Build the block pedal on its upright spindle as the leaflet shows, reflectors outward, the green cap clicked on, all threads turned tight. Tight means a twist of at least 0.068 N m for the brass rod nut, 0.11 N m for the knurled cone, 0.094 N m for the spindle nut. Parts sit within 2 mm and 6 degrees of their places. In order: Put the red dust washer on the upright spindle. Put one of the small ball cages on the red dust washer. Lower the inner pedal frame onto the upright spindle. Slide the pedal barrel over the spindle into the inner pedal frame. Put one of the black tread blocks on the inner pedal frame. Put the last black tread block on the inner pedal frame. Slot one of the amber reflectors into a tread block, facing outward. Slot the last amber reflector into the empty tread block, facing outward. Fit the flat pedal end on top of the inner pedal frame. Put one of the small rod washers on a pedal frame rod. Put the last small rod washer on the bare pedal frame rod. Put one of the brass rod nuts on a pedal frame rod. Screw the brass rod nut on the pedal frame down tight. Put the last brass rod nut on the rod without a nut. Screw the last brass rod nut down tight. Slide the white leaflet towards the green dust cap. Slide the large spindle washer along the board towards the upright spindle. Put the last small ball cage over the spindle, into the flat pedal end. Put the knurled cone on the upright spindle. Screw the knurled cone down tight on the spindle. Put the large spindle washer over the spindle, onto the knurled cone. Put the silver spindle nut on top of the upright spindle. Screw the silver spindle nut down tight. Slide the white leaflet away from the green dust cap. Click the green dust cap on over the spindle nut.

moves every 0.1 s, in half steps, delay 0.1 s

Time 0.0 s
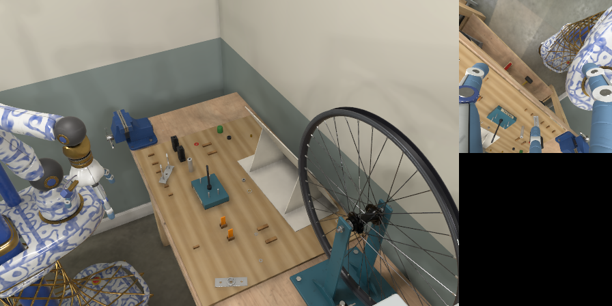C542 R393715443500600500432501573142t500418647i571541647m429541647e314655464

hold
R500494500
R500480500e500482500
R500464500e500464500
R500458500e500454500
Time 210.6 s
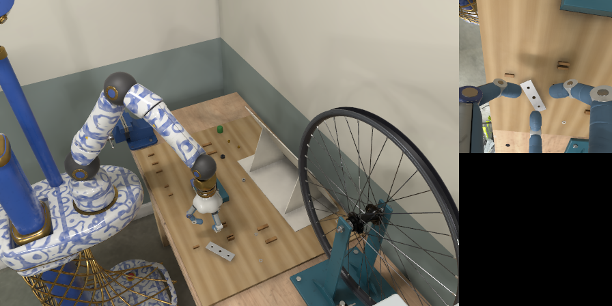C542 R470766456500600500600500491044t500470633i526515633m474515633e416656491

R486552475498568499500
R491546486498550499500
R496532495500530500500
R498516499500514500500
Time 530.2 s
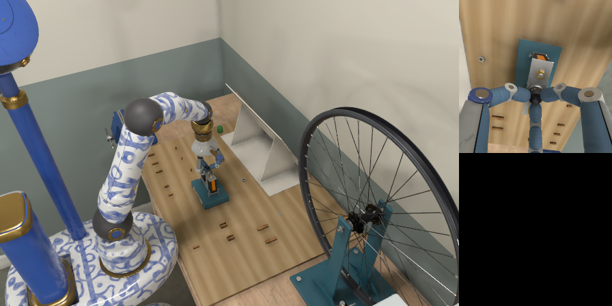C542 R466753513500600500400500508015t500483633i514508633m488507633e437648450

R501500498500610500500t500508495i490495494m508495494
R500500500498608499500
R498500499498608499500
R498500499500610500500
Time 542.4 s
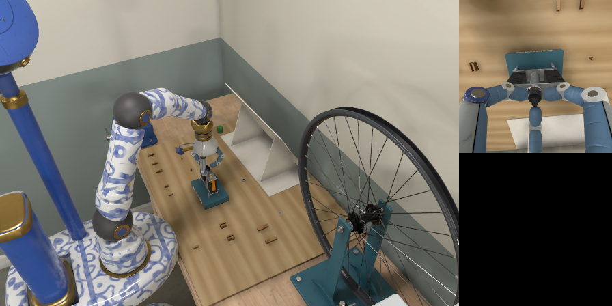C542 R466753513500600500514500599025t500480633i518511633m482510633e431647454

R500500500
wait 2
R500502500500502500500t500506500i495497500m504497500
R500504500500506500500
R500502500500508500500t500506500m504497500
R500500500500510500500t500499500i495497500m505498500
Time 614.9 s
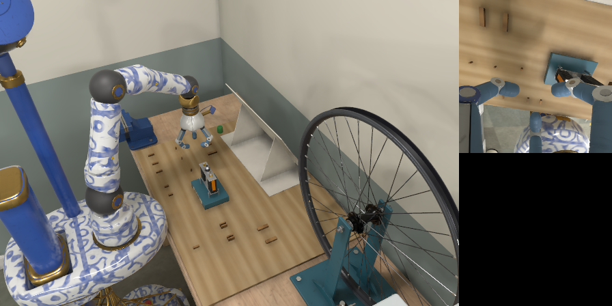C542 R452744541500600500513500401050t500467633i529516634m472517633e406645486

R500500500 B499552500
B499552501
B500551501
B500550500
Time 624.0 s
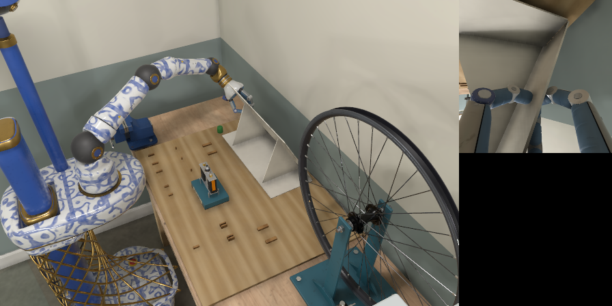C542 R510752601567561457574450544000t500487632i505502632m495502632e413691572

R520498458
R520498458499502502500
R520498463
R517500468
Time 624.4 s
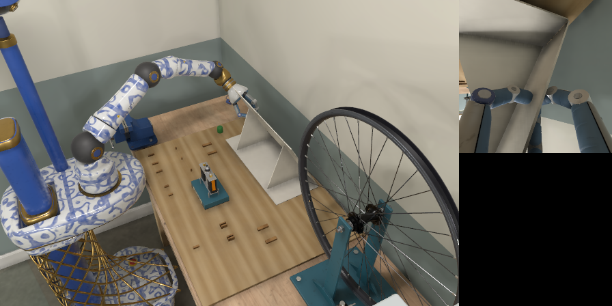C542 R515752592566561457575450544000t500487632i505502632m495502632e415688569

R513498475
R508498481
R506498489
hold
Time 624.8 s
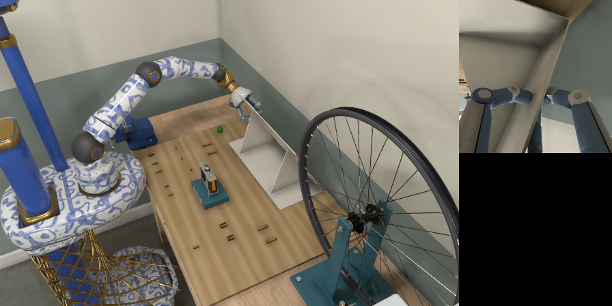C542 R517752588566561457575450544000t500487632i505502632m495502632e415687567

hold
R498500499
hold
R499498497
R506498489500498500500
R511498479
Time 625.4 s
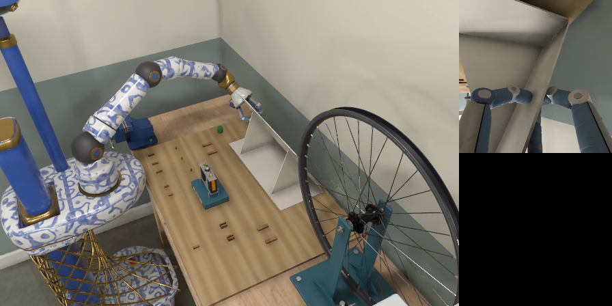C542 R517752587566561457575450544000t500487632i505502632m495502632e415686567

R516500465500496500500
R519500460500496500500
R520500458500496500500
R521498459500496500500
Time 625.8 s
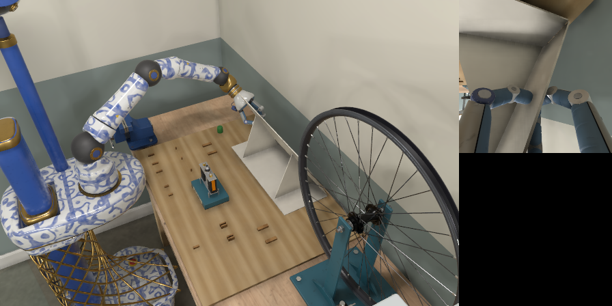C542 R521752581567561458574450545000t500487632i505502632m495502632e416684565

R519504460500496500500
R515510467500496500500
R511512479
R506514489
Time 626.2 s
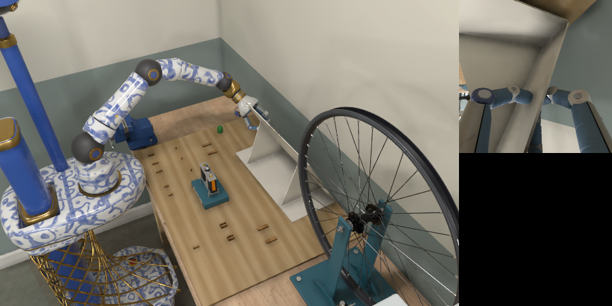C542 R525753573568561460572450548000t500487632i505502632m495502632e418682561

hold
hold
R498500499
hold
Rt500508495i488494490m512494490
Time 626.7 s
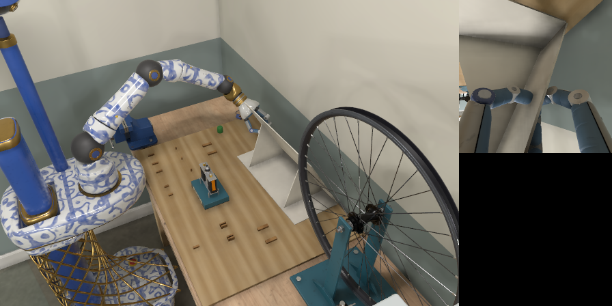C542 R525755572569561460572450548000t500487632i505502632m495502632e418682561

Rt500503498i496498497m504498497
Rt500499500i501500500m499500500
Rt500498500
Rt500498500i501501500m499501500
Rt500497500i502501500m498501500
Rt500495500i506503500m494504500
Rt500489501i512507500m488507500
Rt500485501i516510499m484510500
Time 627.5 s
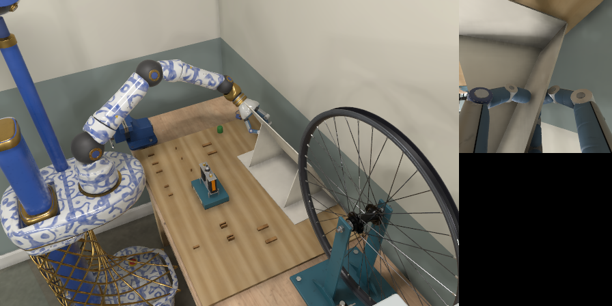C542 R525755572568561460572450548008t500483632i509504633m491504633e418682561

Rt500485505i517510501m483510501
Rt500491503
Rt500497501
Rt500501498
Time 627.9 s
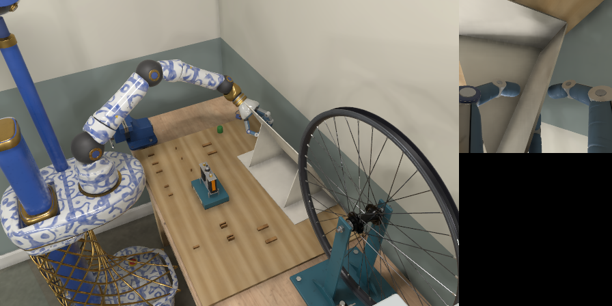C542 R525755572568561460572450548046t500467636i526515633m474515633e418682561

Rt500501498i501501500
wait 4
R500498500
R493492505
R483484511
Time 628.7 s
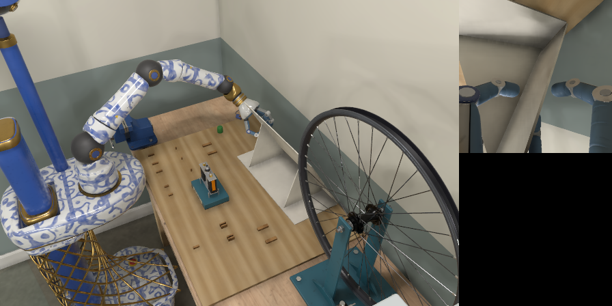C542 R525755572569561460572450548050t500467634i529516634m471516634e418682561

R475478514e487478495
R473476513e485476494
R478480511
R484484510
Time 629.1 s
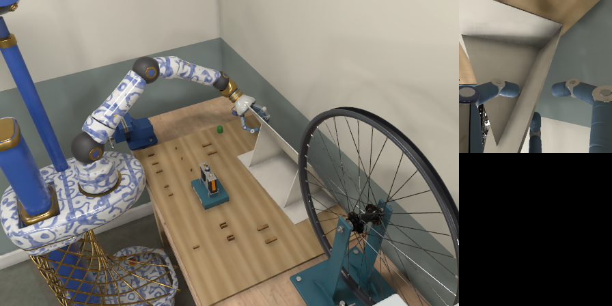C542 R520750575569561460572450548050t500467634i529516634m471516634e414677561

R492490507
hold
R500500500
hold
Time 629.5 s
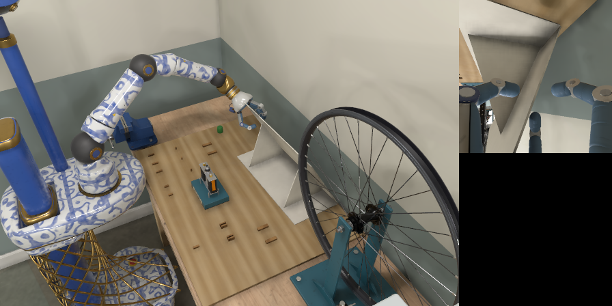C542 R519749576569561460572450548050t500467634i529516634m471516634e413676561

R499498502502500501500t500503499i498499499m503499499
R492486516503500506500t500505499i496498499m505498499
R485474533507500513500
R474458554509498521500i497498500
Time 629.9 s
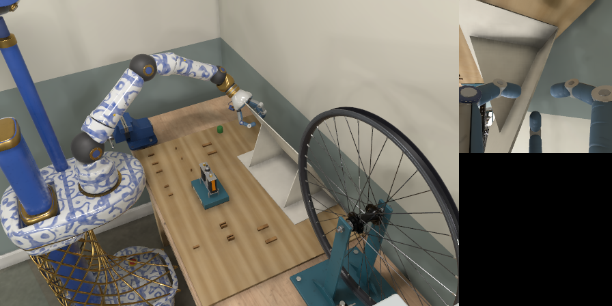C542 R517746579566565462574452547043t500471633i526515633m475515633e414675560

R467446571513498527500i498499500
R464438581514498530500
R461442583516498531500
R446472573516498531500
